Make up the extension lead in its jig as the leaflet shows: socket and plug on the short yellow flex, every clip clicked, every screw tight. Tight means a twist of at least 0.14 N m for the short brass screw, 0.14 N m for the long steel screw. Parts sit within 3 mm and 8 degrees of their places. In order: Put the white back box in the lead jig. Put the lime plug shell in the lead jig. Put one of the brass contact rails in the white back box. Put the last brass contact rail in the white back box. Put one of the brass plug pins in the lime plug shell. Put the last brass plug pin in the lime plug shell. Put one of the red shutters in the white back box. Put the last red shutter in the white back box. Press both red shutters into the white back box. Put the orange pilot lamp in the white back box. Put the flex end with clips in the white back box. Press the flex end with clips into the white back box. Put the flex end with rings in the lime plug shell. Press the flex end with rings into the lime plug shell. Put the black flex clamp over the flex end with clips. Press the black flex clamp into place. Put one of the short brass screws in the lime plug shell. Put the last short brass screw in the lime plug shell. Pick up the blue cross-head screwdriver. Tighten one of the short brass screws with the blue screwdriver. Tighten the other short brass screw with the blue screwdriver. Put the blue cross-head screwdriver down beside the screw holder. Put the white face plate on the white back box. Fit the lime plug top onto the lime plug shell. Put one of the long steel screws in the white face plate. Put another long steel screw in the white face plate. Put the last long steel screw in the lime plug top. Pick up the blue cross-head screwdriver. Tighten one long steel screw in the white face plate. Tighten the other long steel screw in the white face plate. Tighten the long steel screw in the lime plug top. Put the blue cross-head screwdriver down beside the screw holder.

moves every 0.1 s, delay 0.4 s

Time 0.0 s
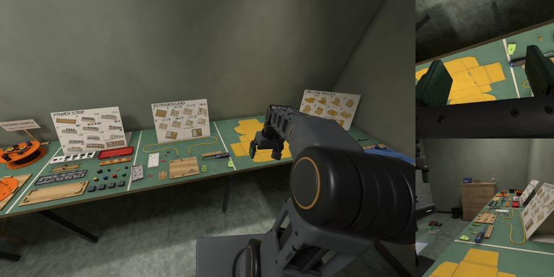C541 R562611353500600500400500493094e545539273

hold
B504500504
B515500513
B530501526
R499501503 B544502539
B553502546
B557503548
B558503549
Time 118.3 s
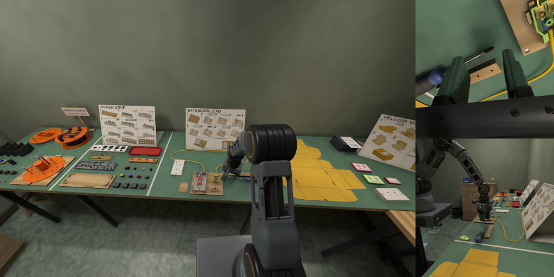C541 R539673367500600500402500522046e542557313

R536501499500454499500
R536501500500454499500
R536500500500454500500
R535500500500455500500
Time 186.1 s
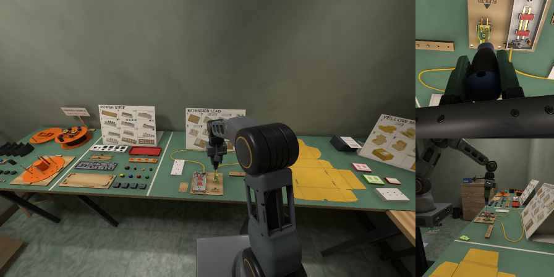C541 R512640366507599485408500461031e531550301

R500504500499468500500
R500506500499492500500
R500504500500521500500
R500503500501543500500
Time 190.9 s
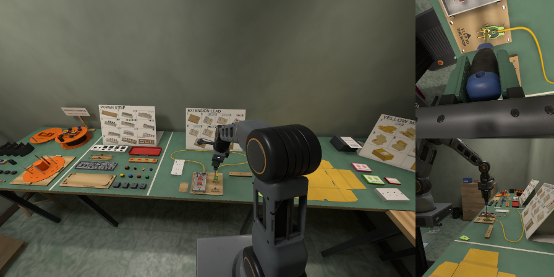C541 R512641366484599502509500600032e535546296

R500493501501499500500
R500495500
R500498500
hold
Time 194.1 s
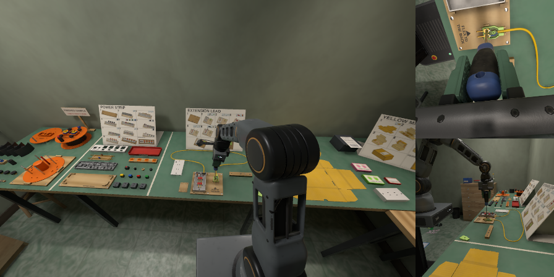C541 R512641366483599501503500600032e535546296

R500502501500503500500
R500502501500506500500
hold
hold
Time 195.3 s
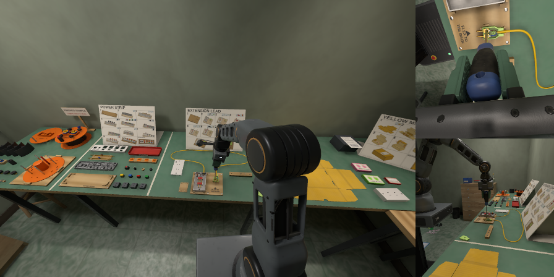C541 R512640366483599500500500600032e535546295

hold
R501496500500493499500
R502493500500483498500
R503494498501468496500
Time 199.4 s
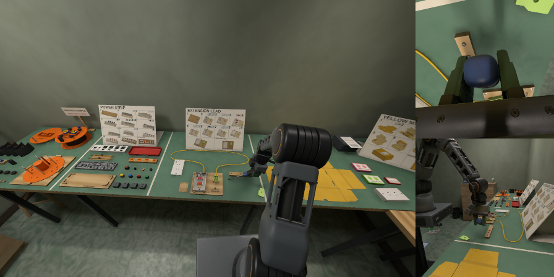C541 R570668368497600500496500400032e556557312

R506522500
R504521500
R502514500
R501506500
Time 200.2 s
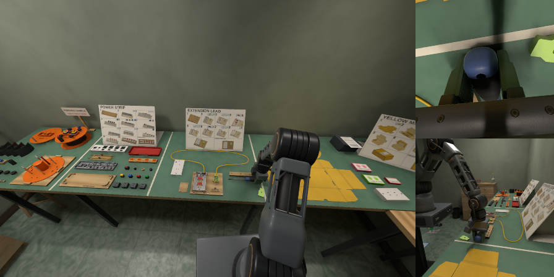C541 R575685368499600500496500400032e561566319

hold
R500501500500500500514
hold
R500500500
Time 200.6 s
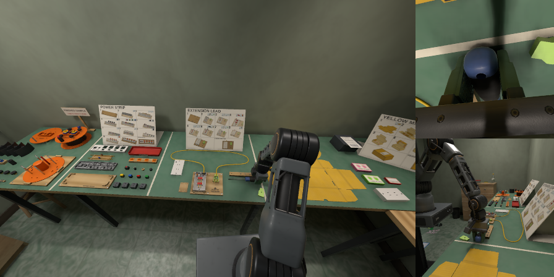C541 R576685368500600500496500400032e561566319

hold
hold
hold
R500498500
R500490500
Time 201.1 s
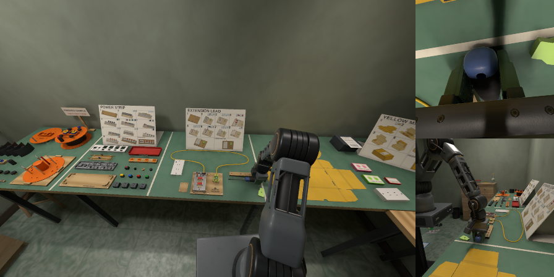C541 R576685368499600500496500400035e561566319

R500481500
R500476500
R500477499
R500486499
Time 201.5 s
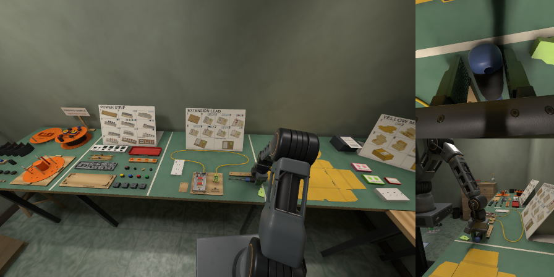C541 R575684368500600500496500400046e560565319

hold
hold
R495490502500502500538
R486481503500505500500
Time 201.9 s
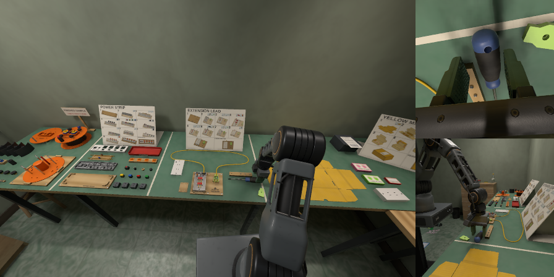C541 R575675368500600500496500400046e559561315

R465485507500513499500
R445496511500520500500
R434503513500524500500
R433503513500525500500
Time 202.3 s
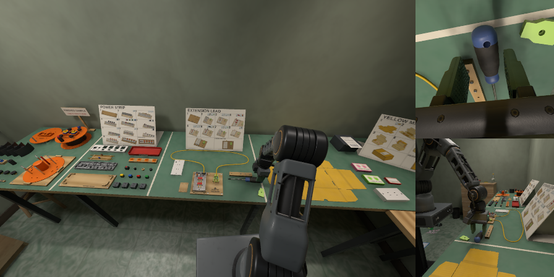C541 R575673368500600500495500400046e558559313

R433503514500525500500
R432503514500525500500
R432503514500525501500
R433503513500525501500
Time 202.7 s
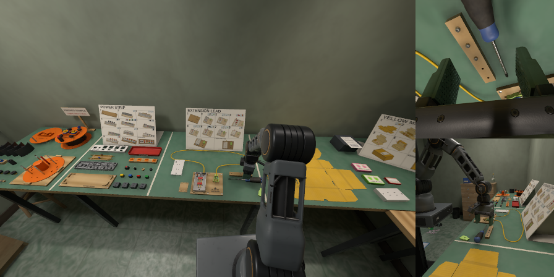C541 R550670373501600500465500406081e545558314

R433502514500525500500
R432502514500525500500
R432503514500524501500
R433503514500524501500
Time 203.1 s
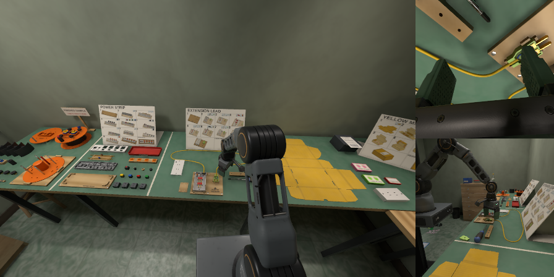C541 R525670377501600500437500423084e534561317

R433503514500525500500
R433503514501525500500
R434503514501524501500
R438503514500523501500
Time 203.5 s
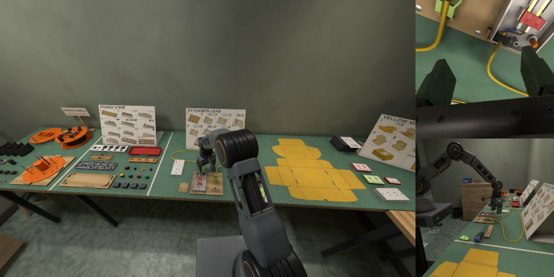C541 R492672383500600499411500455084e516572321

R453508510500518500500
R470514506500511500500
R487511504501505501500
hold
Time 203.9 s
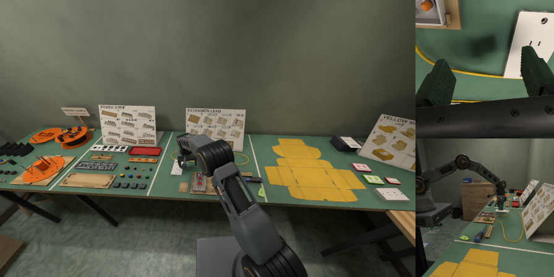C541 R464673389500600500401500489084e503590324

R500500501
hold
R500501500
R501508500
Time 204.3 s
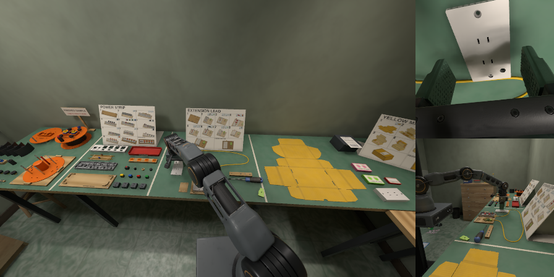C541 R452677391500600500400500504084e499600325

R501515500
R500519500
R500517500
R500510500
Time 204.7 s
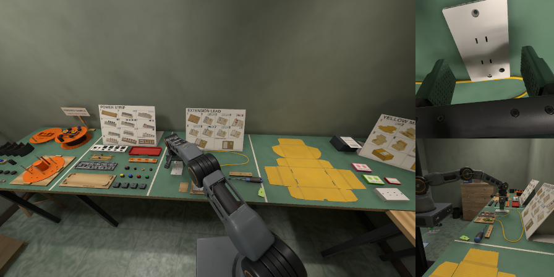C541 R452677391500600500400500504084e499600325

hold
R500500500
R500500500500500500475
hold
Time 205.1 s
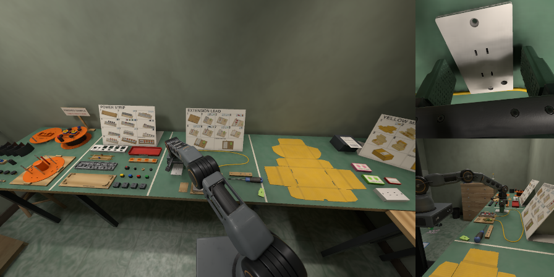C541 R452684391500600500400500504084e498605325

hold
hold
hold
hold
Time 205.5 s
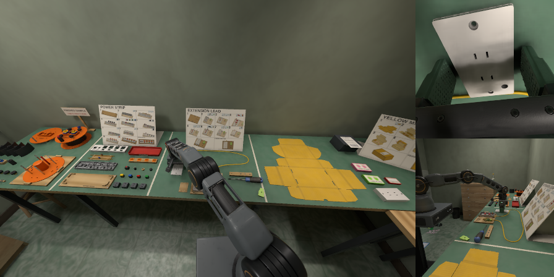C541 R452685391500600500400500504084e498606325

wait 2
R501486499
R503474497
R512474487
R522483476
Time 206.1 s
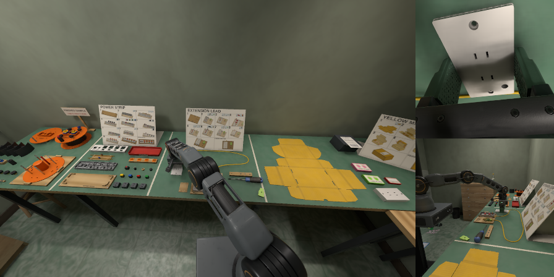C541 R452685391500600500400500504067e498606325

R529488468
R535493460
R537498457
R533500463
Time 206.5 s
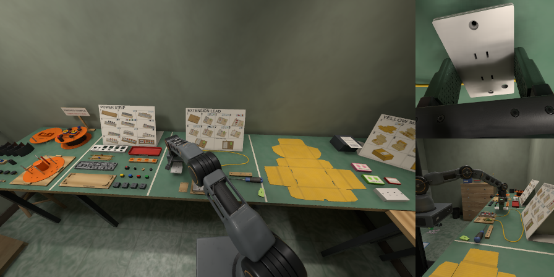C541 R456676387500600500400500504067e501589322

R523501474
R511501487
hold
hold
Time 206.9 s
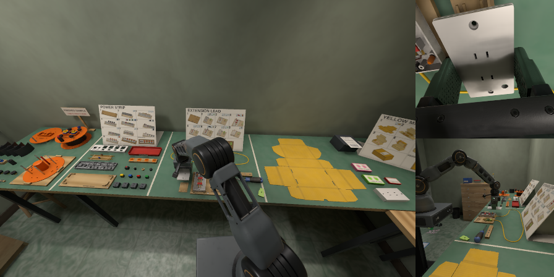C541 R470674371499600501400499504067e508569314

hold
hold
R511501498
R522502495
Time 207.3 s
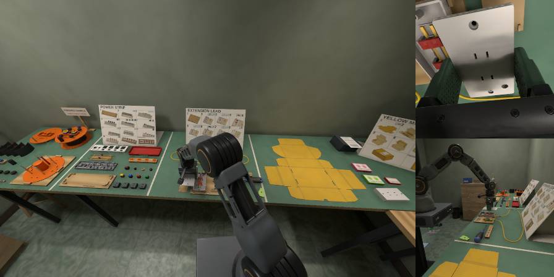C541 R475674366500600500400500504067e510567313

R530502494
R531503494
R524504495499499500500
R514505497
R506507498
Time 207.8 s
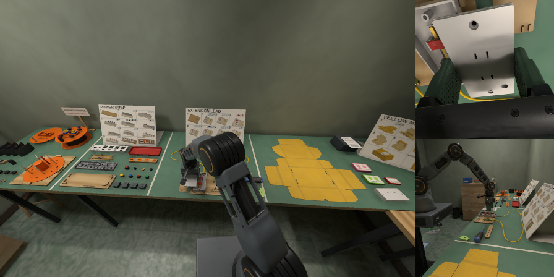C541 R481674365500600500400500504067e513564313

R502509499
hold
hold
R500500500500500500500
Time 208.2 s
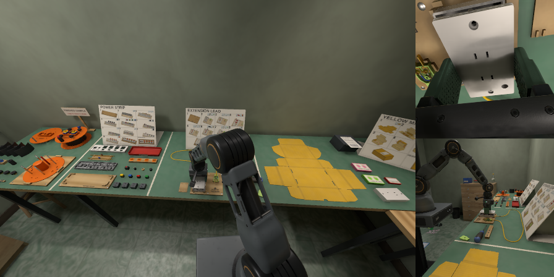C541 R489676364499600500400499503067e516563313

hold
hold
R500500500500500500510
hold
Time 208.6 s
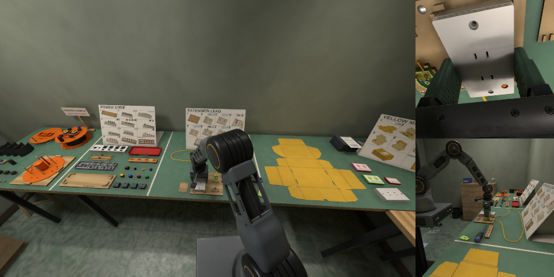C541 R490678363500600500400500503067e516564314

hold
hold
R500499500
R500492499
R500483497
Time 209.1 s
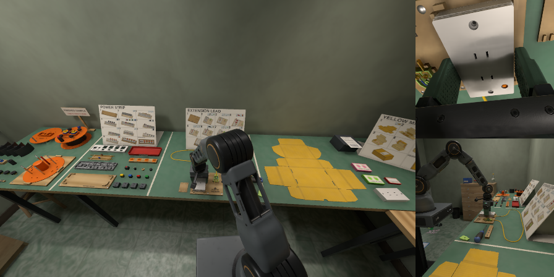C541 R490678363500600500400500503077e516564314

R500480493
R500482491
R500490494
R500497498
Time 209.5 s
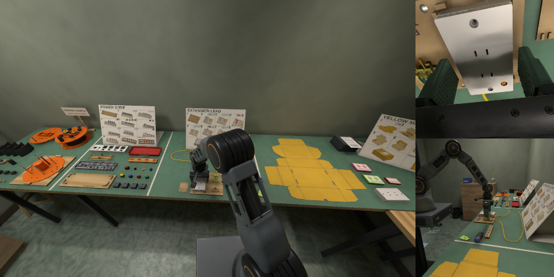C541 R490675363500600500400500503077e517562312

R500500500
hold
R503500499500501500469
R518501497500502500500
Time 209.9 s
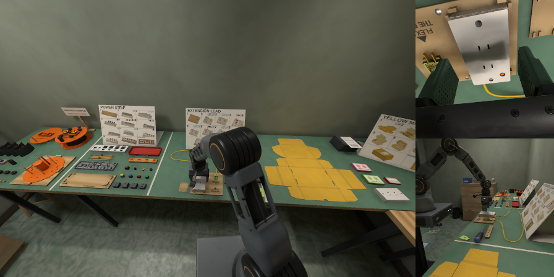C541 R490670360500600500400500503077e518559308

R537501495500504500500
R554502493500506500500
R563502491500507500500
R566502490500508500500
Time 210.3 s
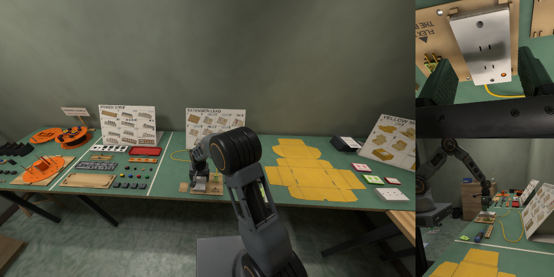C541 R493670360500600500400500505077e520558308

R567502490500508500500
R567503490500507499500
R567503490500507499500
R568503490500508499500
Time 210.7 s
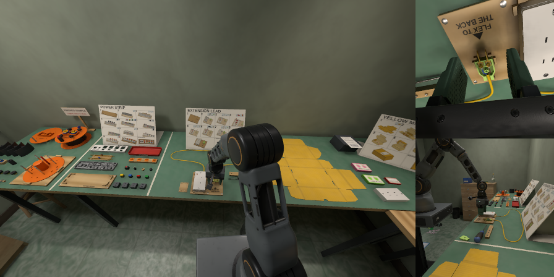C541 R518671357499600500401499515046e531553307

R568503490499508499500
R567502491500507499500
R564503491500507500500
R549508493500505500500
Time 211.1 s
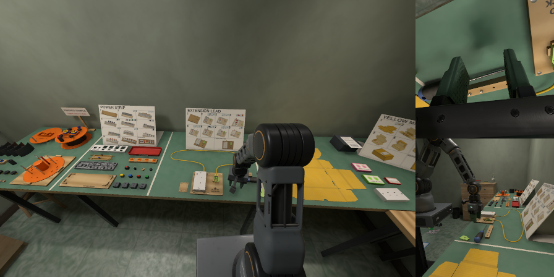C541 R548672353499600500403499526046e545551305

R531513496500503499500
R514510499
R505504500
hold
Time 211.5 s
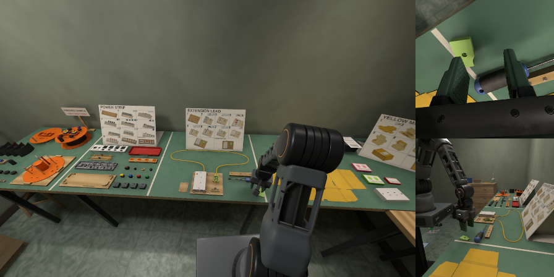C541 R573674349499600500406499535046e558553305

hold
R498508496
R497516493500501500500
R498519494
